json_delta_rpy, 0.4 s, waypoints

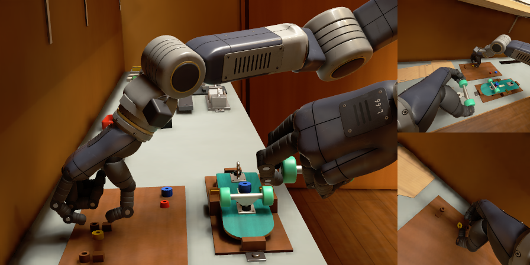R 685 8 18, 0 0 -100, 97 23 0, 13, tips 17 27 107, 18 67 108, 6 43 74, -9 40 66, -21 39 60. L 407 150 149, 10 -70 -71, -99 -14 0, 68, tips 15 -7 124, 24 -90 125, 6 -90 125, -10 -43 56, -22 -42 51. Base. Camera 466 702 331, 11 -96 -26, -99 -10 -3

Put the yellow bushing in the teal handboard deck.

{"right": {"position": {"x": 0.3, "y": 0.0, "z": -21.2}, "grip": 0.13, "thumb": {"thumb_x": -0.2, "thumb_y": 0.2, "thumb_z": 0.0}, "index": {"index_x": -0.5, "index_y": 0.0, "index_z": -0.1}, "middle": {"middle_x": 0.0, "middle_y": 0.6, "middle_z": -0.7}, "ring": {"ring_x": 0.0, "ring_y": -0.2, "ring_z": -0.8}, "little": {"little_x": 0.3, "little_y": 0.0, "little_z": 0.2}}, "left": {"position": {"x": -0.1, "y": -0.1, "z": 0.0}, "grip": 0.55, "thumb": {"thumb_x": 1.2, "thumb_y": -11.8, "thumb_z": -0.2}, "index": {"index_x": -1.0, "index_y": 7.1, "index_z": 0.4}, "middle": {"middle_x": -0.8, "middle_y": 5.2, "middle_z": 0.0}, "ring": {"ring_x": -0.2, "ring_y": 0.2, "ring_z": 0.0}, "little": {"little_x": 0.4, "little_y": 0.0, "little_z": 0.0}}, "base": {"forward": 0.0, "left": -0.1, "turn_left": 0.0}}
